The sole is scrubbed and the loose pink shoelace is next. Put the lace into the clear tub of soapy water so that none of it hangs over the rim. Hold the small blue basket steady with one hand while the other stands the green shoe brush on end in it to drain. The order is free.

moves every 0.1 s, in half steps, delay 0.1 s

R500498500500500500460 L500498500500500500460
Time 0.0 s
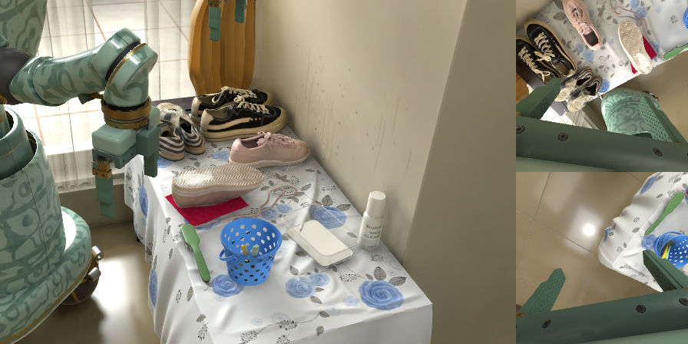C533 R460651461500600500541500591110e406624501 L492635592500600500460500408110e460588656

R503498499498494499460 L503502493500506500460
R507496499495484497460 L509508485500518500460
R511494496490476498460 L516514475500528500460
R514490493488470497464 L520518467500534500463
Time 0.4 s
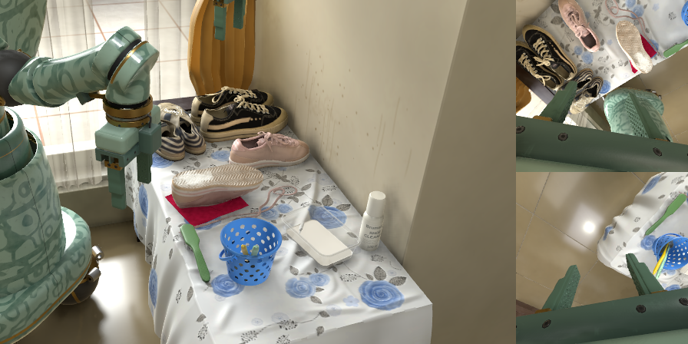C533 R462650461502600496531503595037e405625500 L494636589499600500450500414040e462591653

R516490494488468497500 L521518465500536500500
R516490494487468494500 L521518465499536497500
R516488494487468494500 L521518465499536497500
R516488494486466496500 L521520465500536500500
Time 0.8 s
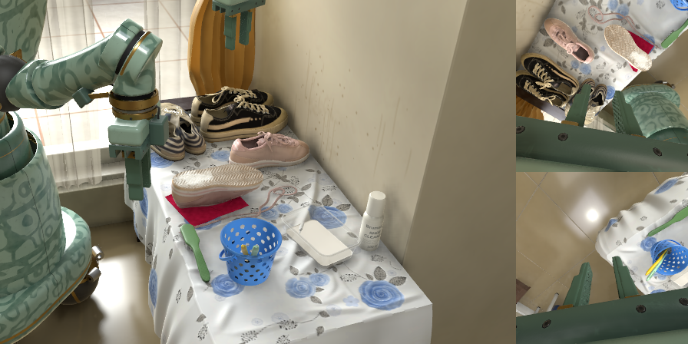C533 R465648460507599488509512599030e404626497 L499641582500600500429500430032e465596645

R518488495488466497500 L521518465500536500500
R517490497488468497500 L521518465498536499500
R517488497487468494500 L520518467499536497500e504528458
R517490497487468494500 L520520467501534498500
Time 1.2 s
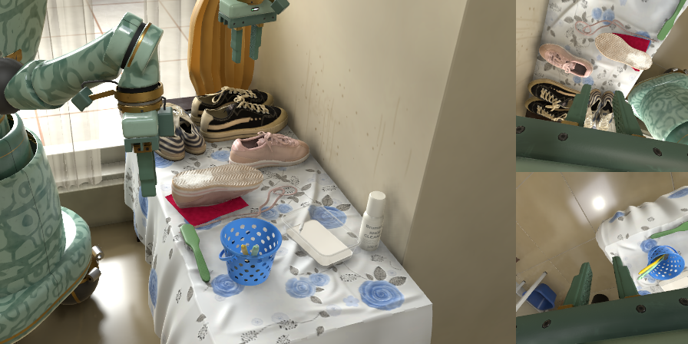C533 R469646459513597481485521597030e404626496 L503645575499600500413500452032e467601636

R516490494486468496500e493506488 L522518466501534498500
R518490495488468497500 L522518466498536499500
R518490495489468495500 L521518465498536499500
R517488497487468494500 L520518467500536500500
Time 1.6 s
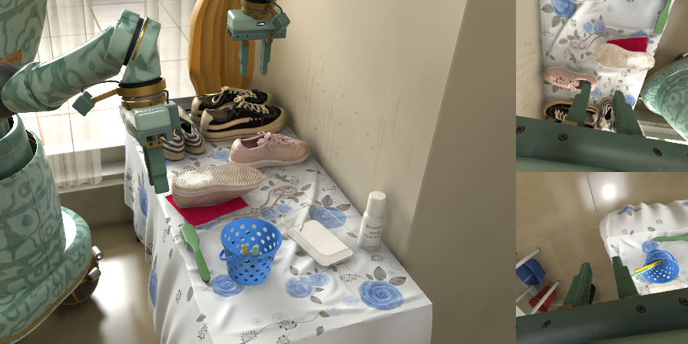C533 R473644458521595476463530588030e403627494 L508649568499600500403499476032e468605626

R517488497486468496500 L521518465501536498500
R517488497488468497500 L522518466499536497500
R517488497488468497500 L521518465499536497500
R517488497487466494500 L521518465500536500500
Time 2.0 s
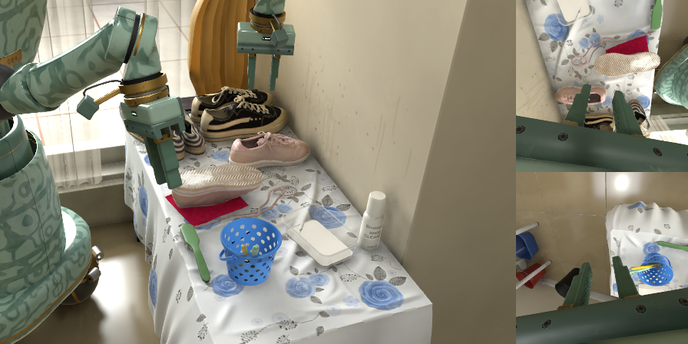C533 R477641457529592473445539574030e402628493 L513653560500600500400500502032e468608617

R517488497487468494500e493506488 L521518465500536500500
R517490497489470495500e494504484 L520518467499536497500
R516490499490472498500 L518514471499530497500
R512490499491478496500 L515512478498524499500
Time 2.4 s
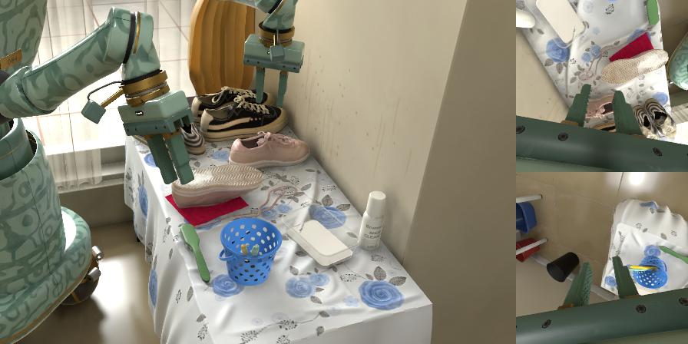C533 R481639456538589473431546556030e401629491 L517657554500600500404500527032e469608607

R507494499495486497500 L509508486500516500500
R502498501
L501498498
hold
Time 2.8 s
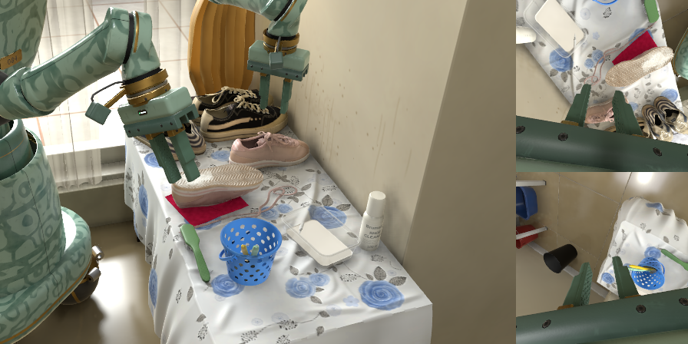C533 R482639456541587474429548550030e400629490 L519658552500600500406500534032e469608604

hold
hold
hold
R497498501 L497498501
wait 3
R500504500 L499502502
R500514500e501516498 L499512502e501518503
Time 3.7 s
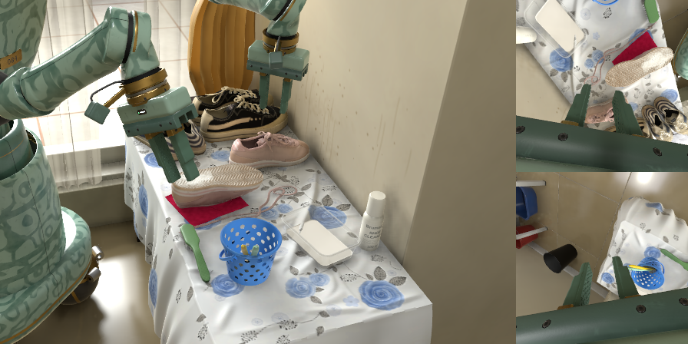C533 R481639456541587474429548551030e400629490 L518658552500600500406500534032e469608605

R499528502e503534495 L500528500e506534505
R500542500e505548494 L500542500e512546508
R501548498e504552497 L500548500e513548510
R498552499499500502500e502554501 L499552502e511550510
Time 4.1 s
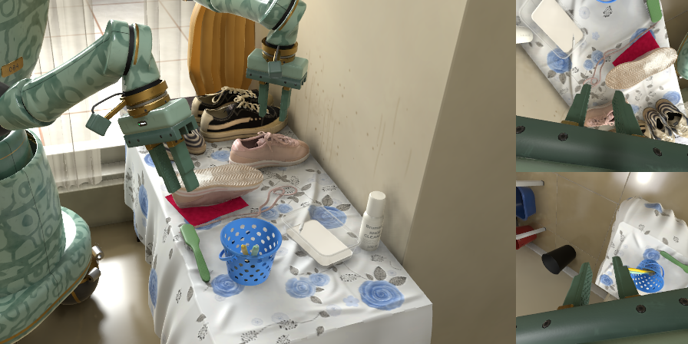C533 R482646456540588474428548551030e400638490 L518666552499600500406499534032e471616606

R497548501e504552500 L500548500e514548509
R499546502e505552498 L500546500e515548509
R501544503e504552495 L500544500e515546509
R500540500e505550494 L498540499499500502500e515544509
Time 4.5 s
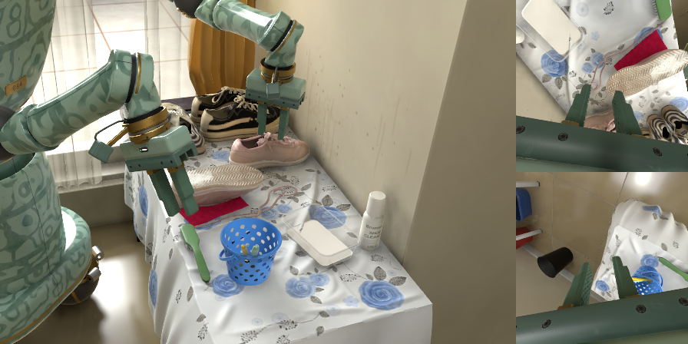C533 R481657456540588473428548550030e401649490 L518676552500600500406500534032e474627608

R498538499e504550495 L497538501e517542510
R498540499e506550496 L499540502e517542510
R500538500e507550494 L500538500e517542510
R500540500e505550494 L500538500e517542510
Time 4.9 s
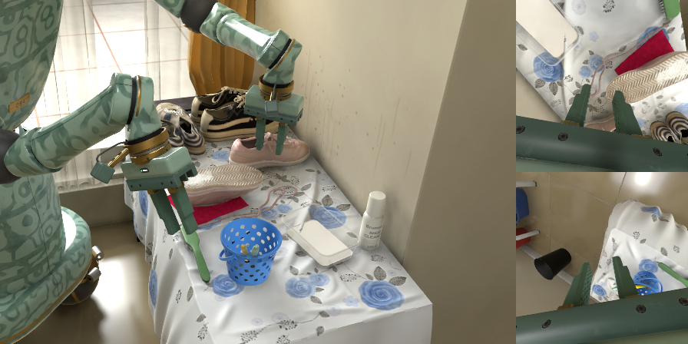C533 R481666456540588473428548551030e402660489 L518685552499600500406499534032e477636611

R500538500e505550494 L498538499e517540510
R499538502e505550494 L499538502e519538511
R499536502e505550494 L500536500e519538511
R498538499e505550494 L500536500e519538511
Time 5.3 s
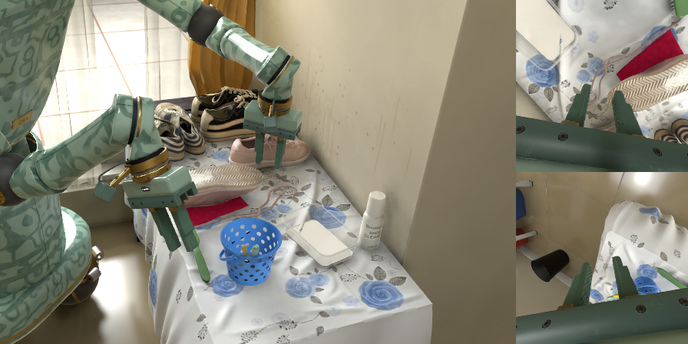C533 R481674456540588473428548550030e403670487 L518694552499600500406499534032e481644613

R498534499e508548493 L498534499e521534512
R500526500501500498500e510548489 L497528501501500498500e524528515
R500514500e510536487 L500514500499500497500e522516515
R500502500 L500502500e514502509
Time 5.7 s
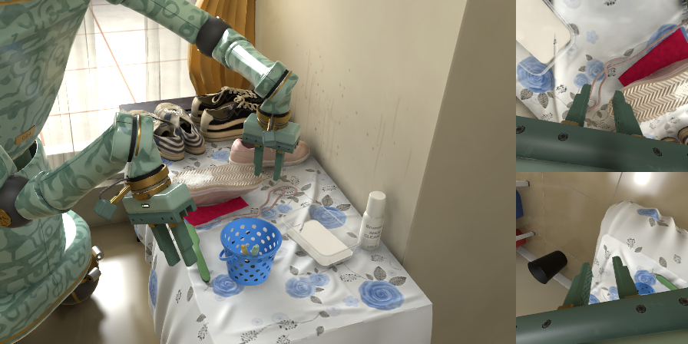C533 R481681456540588474429548551030e405680485 L518701552500600501406500534032e485650616

hold
R497498501
R497502501500500500500
hold
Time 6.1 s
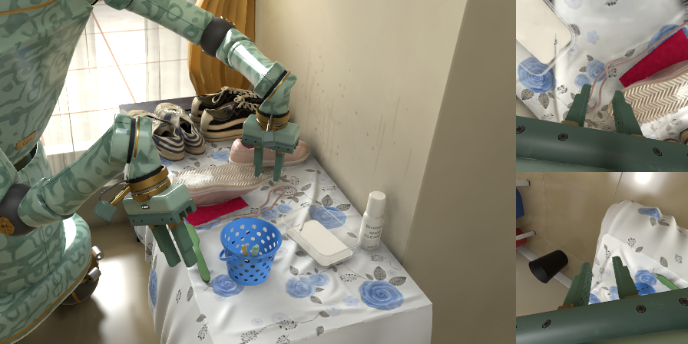C533 R481681456541587474429548551030e406680485 L518700552500600500406500534032e486649616

L500506500
L497530501505504498500
L497558501511506494500
L496576500514508493500
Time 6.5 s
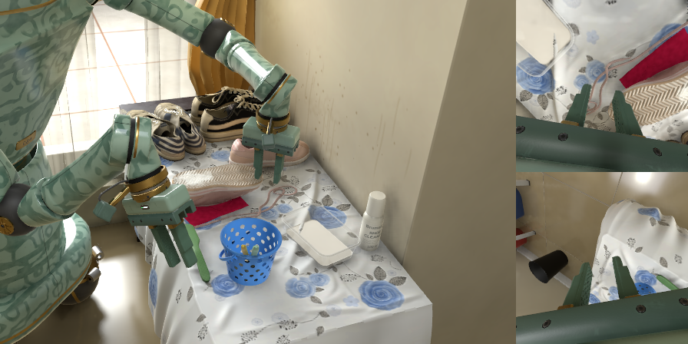C533 R481681456541587473429549551030e405680485 L518705552501600502406500535032e485652614

L495580502514508493500
L495568502511506494500
L497552501508504497500
L499538502
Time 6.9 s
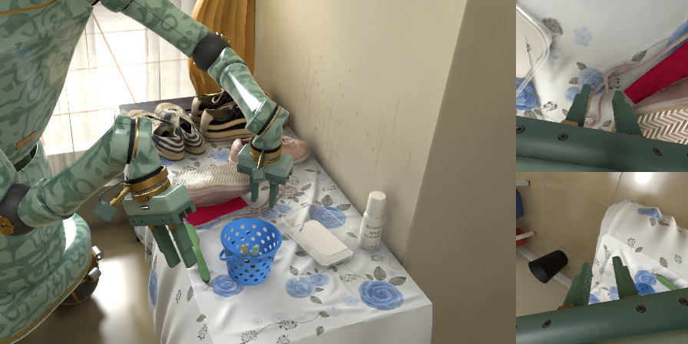C533 R481681456541587473429549551030e405680485 L518720552505599512408500540032e482658609

L499530502501502498500
L501516503
R500502500 L501514503500500500497
hold
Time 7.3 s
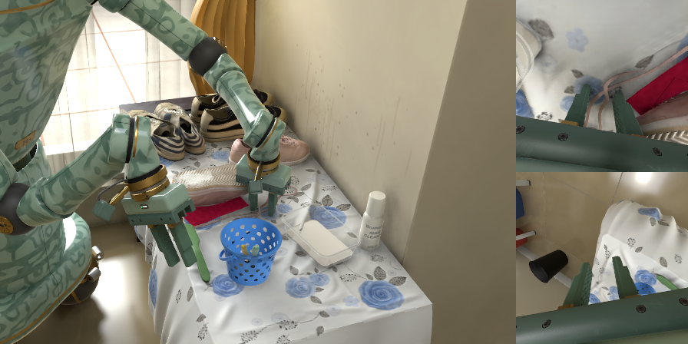C533 R481680456541587473429549551030e405680485 L518723552506599512409500541032e481658608

L501514503
hold
hold
L501508503501500498468
L501504503
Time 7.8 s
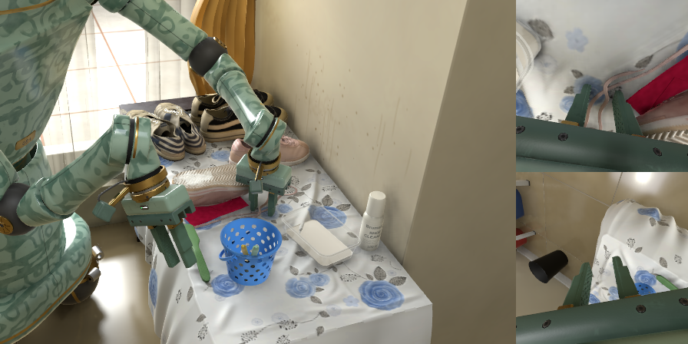C533 R481681456541587474429549551030e405680485 L518723552505599512409500541003e481658608

L499502502
L499496502
L499470502
L500436500
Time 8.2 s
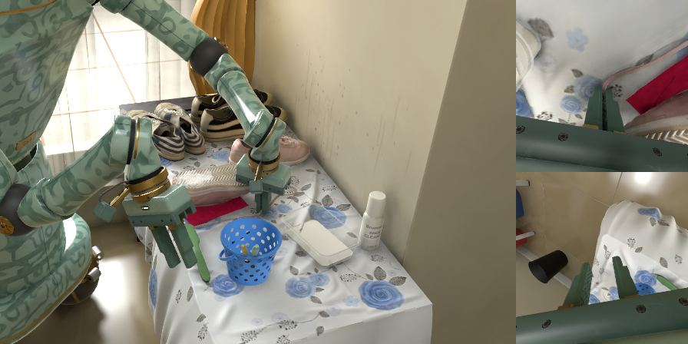C533 R481681456541587474429548551030e405680485 L518721553506599513409500541002e482658609

L502404501
L499392502
L500386500
L504386497502496501500
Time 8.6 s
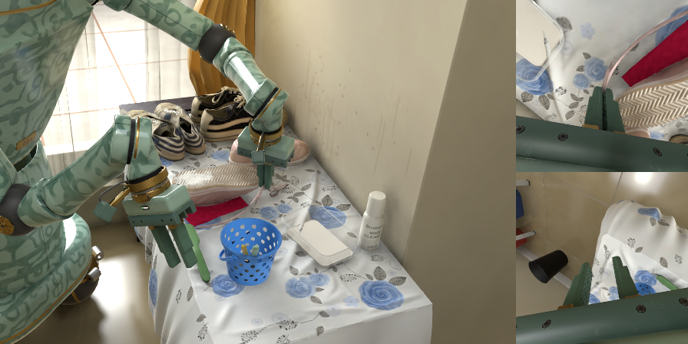C533 R481681456541587473429549551030e405680485 L518700552506599512409501541002e487649612

L511386492498488499500
L518390484495480496500
L526406477494472495500
L532426469492466494500
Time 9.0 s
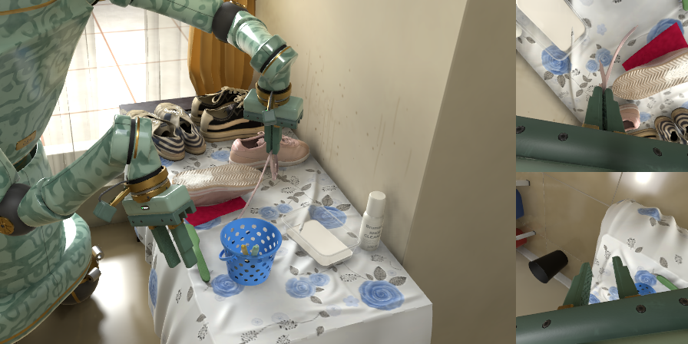C533 R481681456541587473429549551030e405680485 L522678549507599510404504528002e494635611

L533444467490464493500
L533456467490462493500
L532466469490462493500
L534474470491464491500
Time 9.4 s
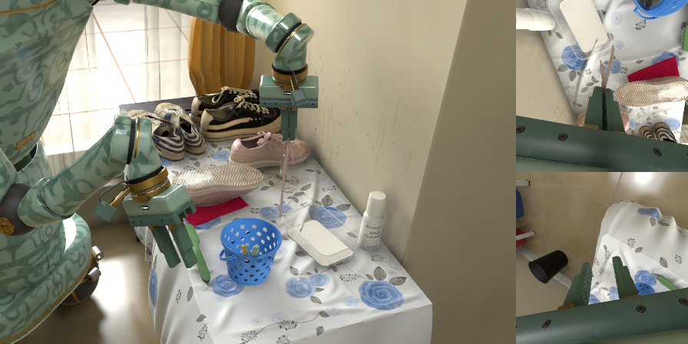C533 R481681456541587473429549551030e405680485 L529668542510599506400510500002e497628605

L535478468489464490500
L535482468489464490500e502496468
L534486470491462491500e501498465
L534488470491462491500
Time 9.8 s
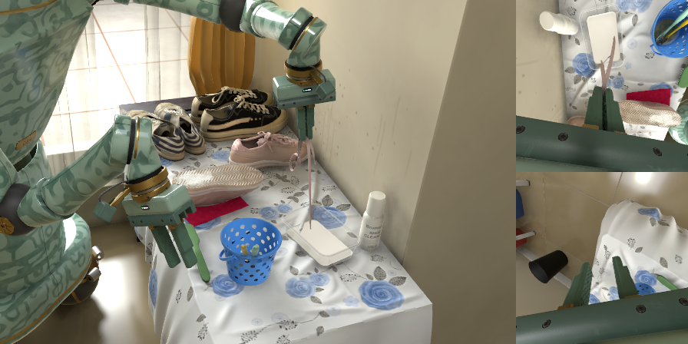C533 R481681456541587473429549551030e405680485 L536665536515599502405515473002e498626597

L534488470491464491500
L531488471491466491500
L525490474492470494500
L520492481494478495500
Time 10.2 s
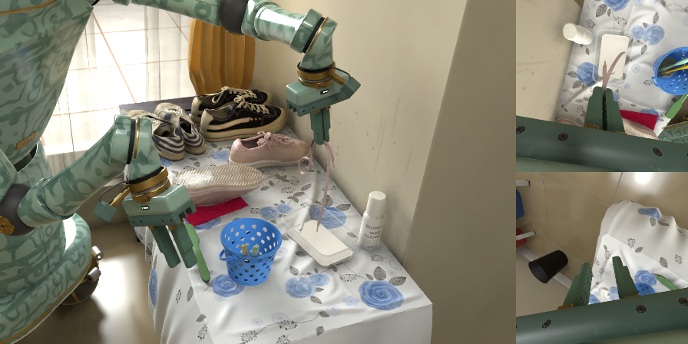C533 R481681456541587473429549551030e405680485 L543663530519598501416517449002e498624590

L511494490495488496500
hold
hold
hold
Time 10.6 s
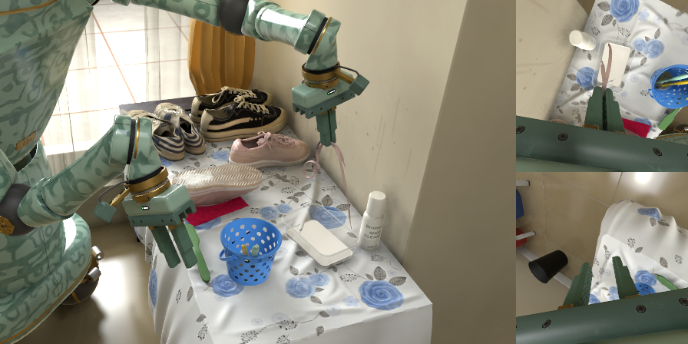C533 R481681456541587473429549551030e405680485 L545662528521598500419518444002e497624589

hold
hold
hold
hold
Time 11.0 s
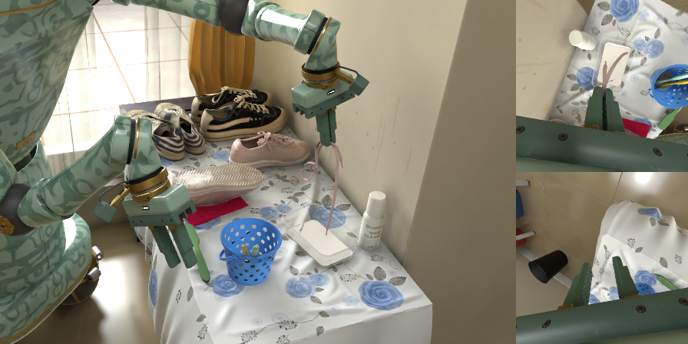C533 R481681456541587473429548551030e405680485 L545662528521598500419517444002e497624589

hold
hold
hold
hold
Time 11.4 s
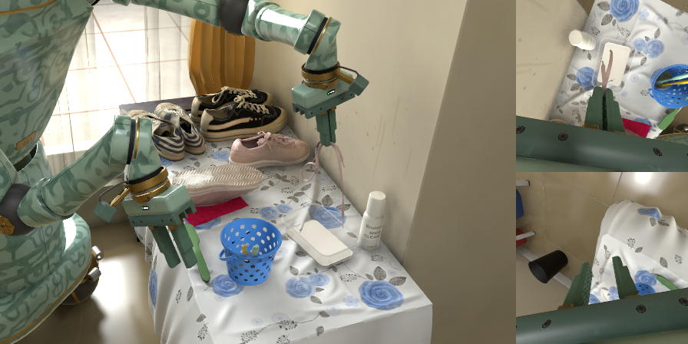C533 R481681456541587473429548551030e405680485 L545662528521598500419517444002e497624589

hold
hold
hold
hold
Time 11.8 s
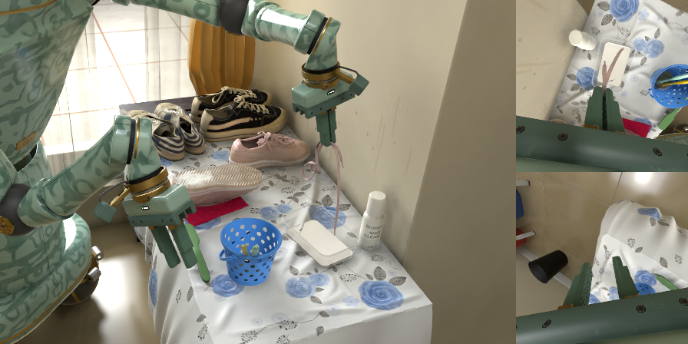C533 R481681456541587473429548551030e405680485 L545662528521598500419517444002e497624589

hold
hold
hold
hold
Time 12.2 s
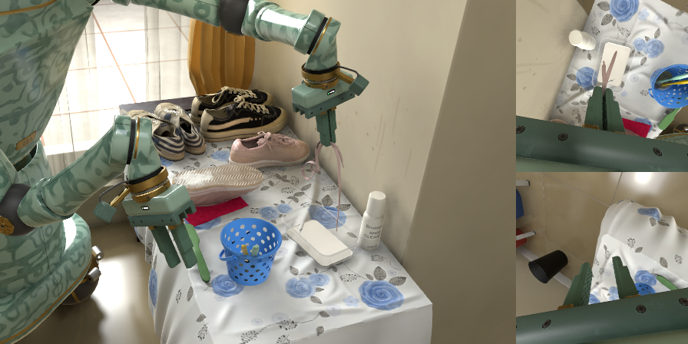C533 R481681456541587473429548551030e405680485 L545662528521598500419517444002e497624589

hold
hold
hold
hold
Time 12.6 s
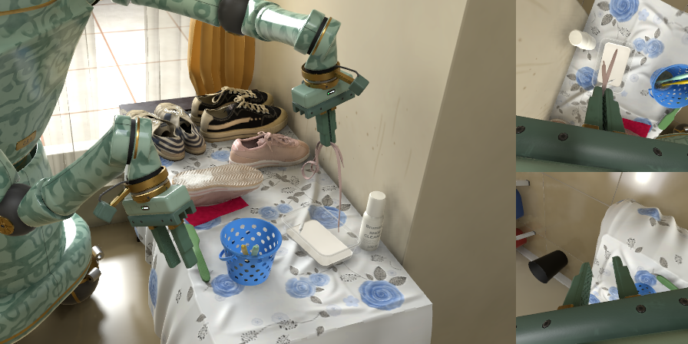C533 R481681456541587473429548551030e405680485 L545662528521598500419517444002e497624589

hold
hold
hold
hold
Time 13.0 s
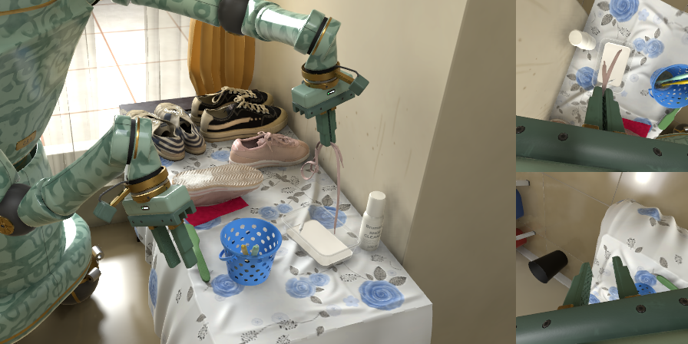C533 R481681456541587473429548551030e405680485 L545662528521598500419517444002e497624589

hold
hold
hold
hold
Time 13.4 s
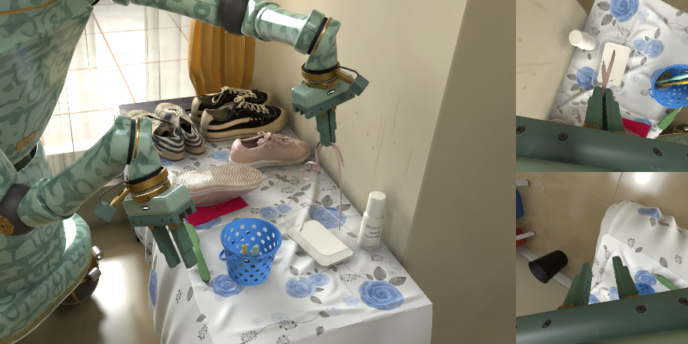C533 R481681456541587473429548551030e405680485 L545662528521598500419517444002e497624589

hold
hold
hold
hold
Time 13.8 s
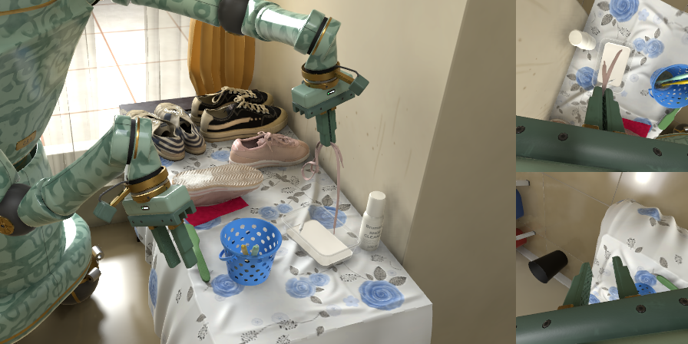C533 R481681456541587473429548551030e405680485 L545662528521598500419517444002e497624589

hold
hold
hold
hold
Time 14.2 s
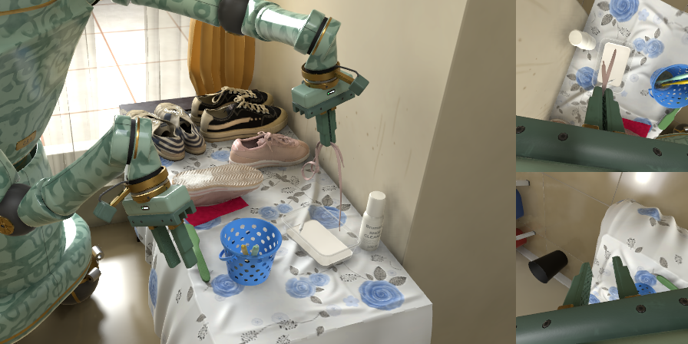C533 R481681456541587473429548551030e405680485 L545662528521598500419517444002e497624589

hold
hold
hold
hold
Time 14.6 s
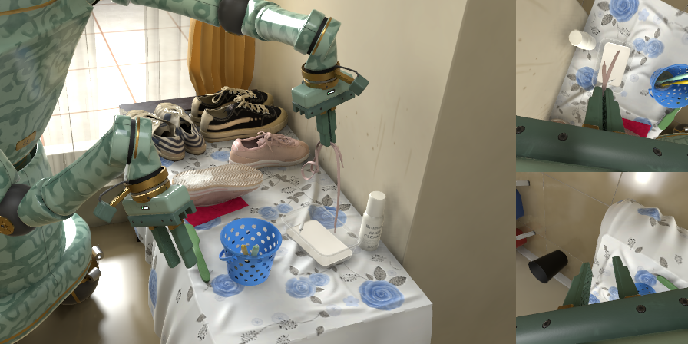C533 R481681456541587473429548551030e405680485 L545662528521598500419517444002e497624589

hold
hold
hold
hold
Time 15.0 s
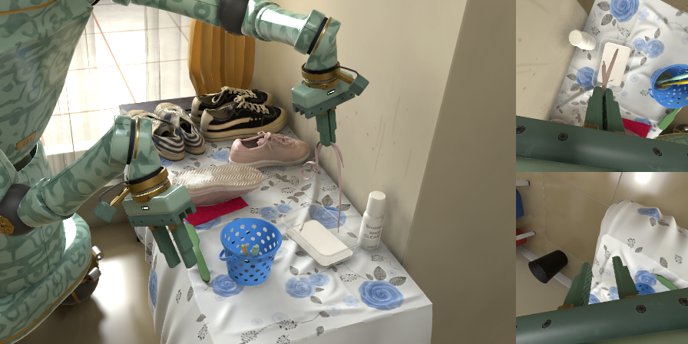C533 R481681456541587473429548551030e405680485 L545662528521598500419517444002e497624589

hold
hold
hold
hold
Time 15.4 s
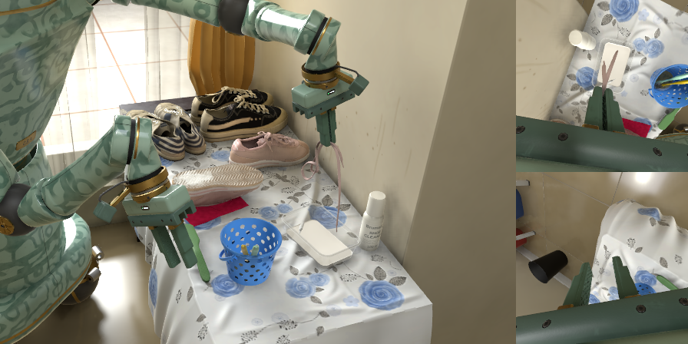C533 R481681456541587473429548551030e405680485 L545662528521598500419517444002e497624589

hold
hold
hold
hold
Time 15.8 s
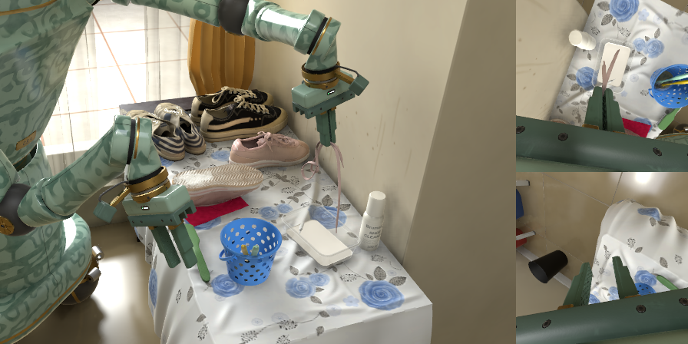C533 R481681456541587473429548551030e405680485 L545662528521598500419517444002e497624589

hold
hold
hold
hold
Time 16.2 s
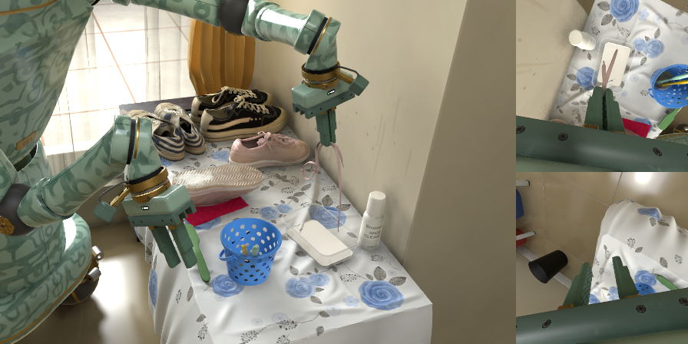C533 R481681456541587473429548551030e405680485 L545662528521598500419517444002e497624589

hold
hold
hold
hold
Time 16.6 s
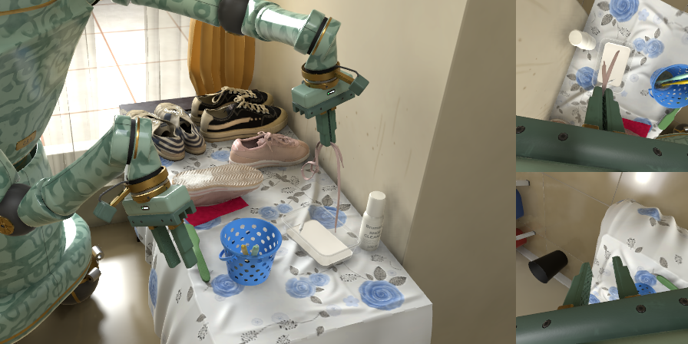C533 R481681456541587473429548551030e405680485 L545662528521598500419517444002e497624589

L504524497
L508550493
L510568489
L511570485
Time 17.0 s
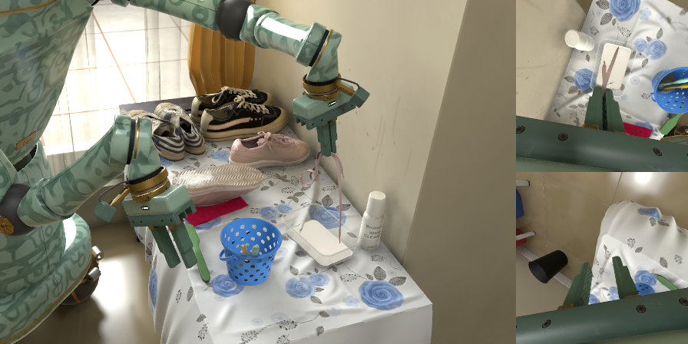C533 R481681456541587473429548551030e405680485 L546671527521598500419517444002e496628587

L513570482
L514570480
L509572485
L505572489
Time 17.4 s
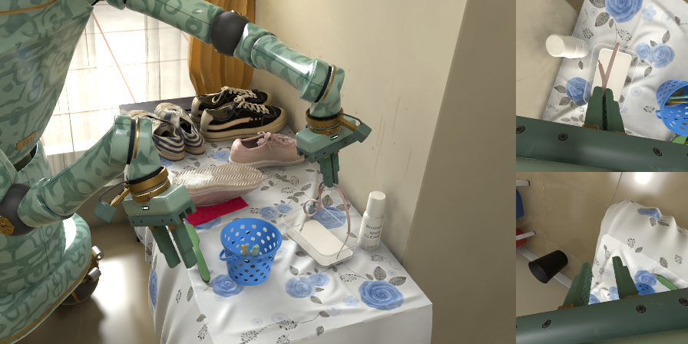C533 R481681456541587473429548551030e405680485 L549687523521598500419517444002e493634580

L500574496
L497570501
L496566505500500500500
L496560505
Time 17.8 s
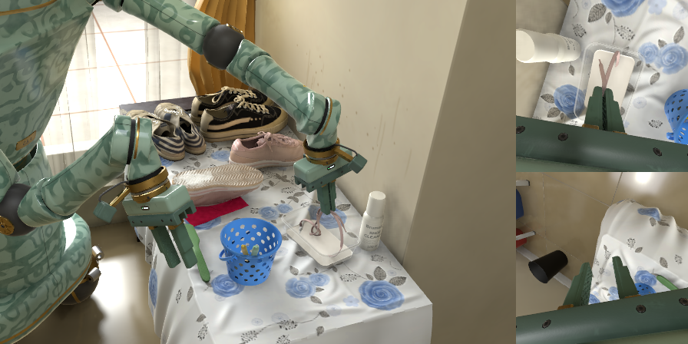C533 R481681456541587473429548551030e405680485 L549702523521598500419518444002e490639577

L493558506
L495556506
L496552505
L496544505
